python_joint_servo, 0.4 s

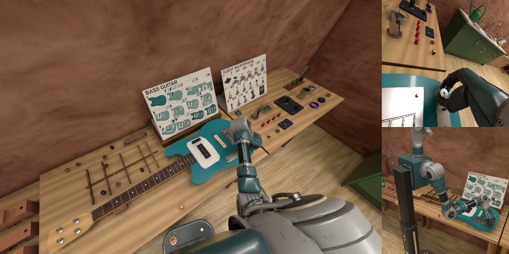R joints 8 11 19 90 -29 -97 82, 409 -450 76, 1 1 -100, -30 -95 -1, 16, tips 14 30 124, 24 61 124, 6 62 124, -10 43 56, -22 42 51. Torso joints 856. Base. Head -17 53. Camera 123 -26 770, 58 -18 -80, -30 -95 0
arm.servo_j([0.137, 0.197, 0.335, 1.571, -0.503, -1.701, 1.434])
arm.gripper.move(0.016)
arm.move_thumb(0.014, 0.030, 0.124)
arm.move_index(0.024, 0.061, 0.124)
arm.move_middle(0.006, 0.062, 0.124)
arm.move_ring(-0.010, 0.043, 0.056)
arm.move_little(-0.022, 0.042, 0.051)
torso.move(0.856)
base.move(0.000, 0.000, 0.000)
head.move(-0.301, 0.921)

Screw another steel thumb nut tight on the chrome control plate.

arm.servo_j([0.290, 0.163, 0.404, 1.402, -0.614, -1.866, 1.692])
arm.gripper.move(0.018)
arm.move_thumb(0.015, 0.030, 0.124)
arm.move_index(0.024, 0.064, 0.125)
arm.move_middle(0.006, 0.064, 0.124)
arm.move_ring(-0.010, 0.044, 0.056)
base.move(0.000, 0.000, -0.001)
head.move(-0.303, 0.921)
